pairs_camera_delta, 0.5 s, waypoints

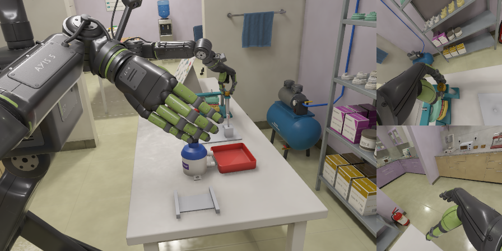R 18 -28 474, 74 45 50, 36 36 -86, 96, tips 15 -12 123, 21 106 124, 4 106 125, -13 107 122, -28 104 102. L 171 -148 1225, 9 91 40, -84 28 -45, 16, tips 9 -28 124, 28 -56 125, 12 -63 125, -10 -42 61, -21 -41 56. Base. Camera 497, -6 -91 -41

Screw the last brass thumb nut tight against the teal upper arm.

R: position x=+0 y=+0 z=+0 rotation rx=+0.0 ry=+0.0 rz=+0.0 thumb thumb_x=+0 thumb_y=+0 thumb_z=+0 index index_x=+0 index_y=+0 index_z=+0 ring ring_x=+0 ring_y=+0 ring_z=+0 | L: position x=+0 y=+0 z=+1 grip=+10 thumb thumb_x=+7 thumb_y=+5 thumb_z=+0 index index_x=-1 index_y=-8 index_z=+0 middle middle_x=-6 middle_y=-2 middle_z=+0 little little_x=+0 little_y=+0 little_z=+0 | base forward=+0 left=+0 turn_left=+0.0
